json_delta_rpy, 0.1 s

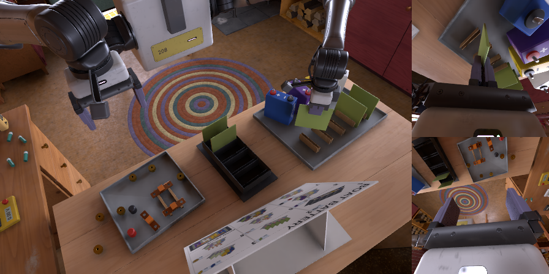R 525 -303 425, 0 0 -100, 0 -100 0, 94. L 577 232 145, 0 1 -100, -69 73 0, 3. Base. Camera 954 -295 799, -57 23 -79, 48 87 -10

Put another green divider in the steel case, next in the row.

{"left": {"position": {"x": -4.0, "y": -20.0, "z": 0.8}, "rotation": {"roll": -0.2, "pitch": 0.1, "yaw": 3.9}, "grip": 0.00}}
